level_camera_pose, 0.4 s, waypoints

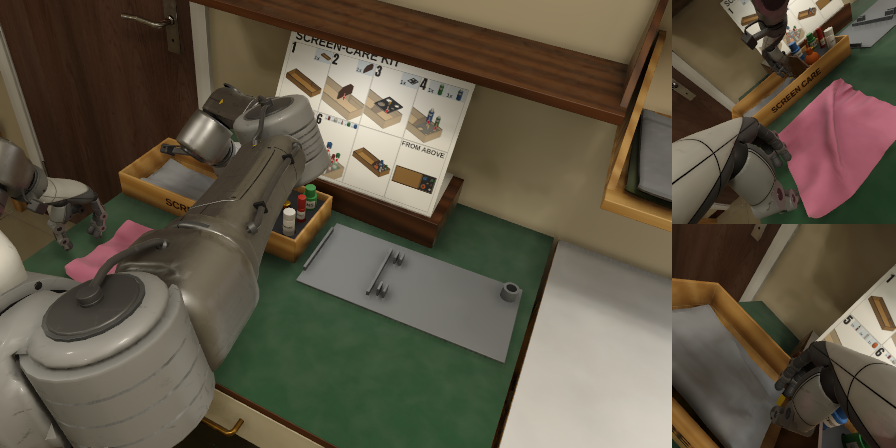R -158 739 958, 10 99 4, 27 -6 96, 21, tips 15 32 134, 25 69 136, 6 70 135, -11 43 71. L -424 736 769, -3 100 -6, -53 -7 -84, 40, tips 14 -23 134, 26 -79 136, 7 -79 135, -11 -43 71. Base. Camera 800, 6 65 76, 100 -9 0
R461685489510599504527494596021t500500500i500500500m500500500r500500500 L394684442497600494447493416040t500500500i500500500m500500500r500500500 B500500500

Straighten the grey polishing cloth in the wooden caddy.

R462692490512599504527493596022r500500501
